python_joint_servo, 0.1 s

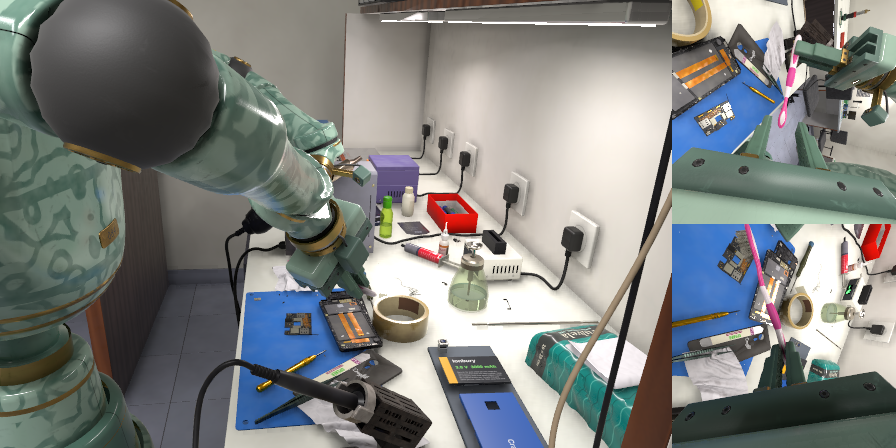R joints 92 30 -118 107 -148 41 -46, 491 -35 899, 40 45 -80, 52 61 60, 7. L joints 63 49 -85 101 136 -50 8, 412 74 917, -11 -84 -53, -38 -46 80, 34. Torso joints 355. Base. Camera 443 -660 1234, 3 93 -37, 100 -2 2
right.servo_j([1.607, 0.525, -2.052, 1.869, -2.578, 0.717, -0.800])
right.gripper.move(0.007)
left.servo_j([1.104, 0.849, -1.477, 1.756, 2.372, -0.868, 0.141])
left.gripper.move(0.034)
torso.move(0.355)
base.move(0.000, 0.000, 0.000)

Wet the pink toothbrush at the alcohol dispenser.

right.gripper.move(0.000)
left.servo_j([1.103, 0.850, -1.478, 1.759, 2.369, -0.864, 0.145])
